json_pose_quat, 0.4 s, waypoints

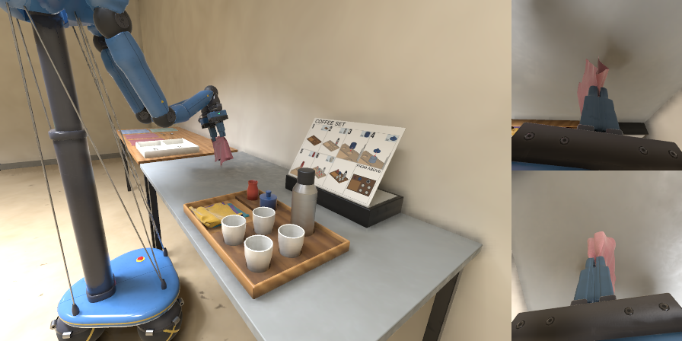R 539 -84 1030, 14 -29 -95, -99 -4 -13, 2. L 535 11 991, 14 -31 -94, 99 3 14, 2. Base. Camera -15 -1266 1233, 52 80 -30, 84 -54 2
{"right": {"position": [0.539, -0.084, 1.030], "rotation": [0.055, 0.705, -0.691, 0.153], "gripper": 0.002}, "left": {"position": [0.535, 0.011, 0.991], "rotation": [0.161, 0.693, 0.700, -0.060], "gripper": 0.002}, "base": [0.000, 0.000, 0.000]}

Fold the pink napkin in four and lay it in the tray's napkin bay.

{"right": {"position": [0.563, -0.103, 1.038], "rotation": [0.122, 0.695, -0.678, 0.205], "gripper": 0.001}, "left": {"position": [0.560, -0.015, 0.984], "rotation": [0.220, 0.676, 0.691, -0.131], "gripper": 0.000}, "base": [0.000, 0.001, 0.001]}
